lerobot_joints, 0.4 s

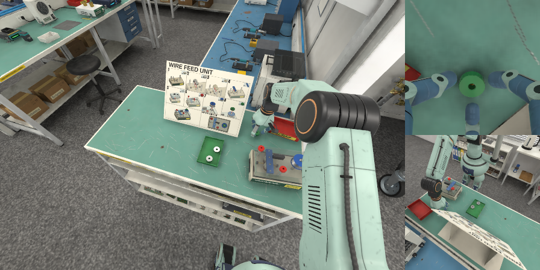R joints -11 53 68 -1 51 -86, 607 120 847, 0 1 -100, -12 99 1, 42, tips 0 -29 147, 24 15 146, -25 14 146. Torso joints 284. Base. Camera 41 232 1525, 55 18 -82, 31 -95 0
{"j1.pos": -10.5, "j2.pos": 53.3, "j3.pos": 67.7, "j4.pos": -1.0, "j5.pos": 51.4, "j6.pos": -85.6, "grip.pos": 29, "thumb_x.pos": 0.0, "thumb_y.pos": -29.1, "thumb_z.pos": 146.8, "index_x.pos": 24.5, "index_y.pos": 14.7, "index_z.pos": 146.2, "middle_x.pos": -24.8, "middle_y.pos": 14.3, "middle_z.pos": 146.1, "t1.pos": 284.3, "forward.pos": 0.0, "left.pos": 0.0, "turn_left.pos": 0.0}

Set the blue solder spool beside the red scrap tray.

{"j1.pos": -9.1, "j2.pos": 43.0, "j3.pos": 76.4, "j4.pos": -0.9, "j5.pos": 53.1, "j6.pos": -76.3, "grip.pos": 47, "thumb_x.pos": 0.0, "thumb_y.pos": -42.1, "thumb_z.pos": 146.8, "index_x.pos": 36.4, "index_y.pos": 20.9, "index_z.pos": 146.7, "middle_x.pos": -36.2, "middle_y.pos": 21.0, "middle_z.pos": 146.7, "t1.pos": 284.4, "forward.pos": 0.0, "left.pos": 0.0, "turn_left.pos": 0.0}
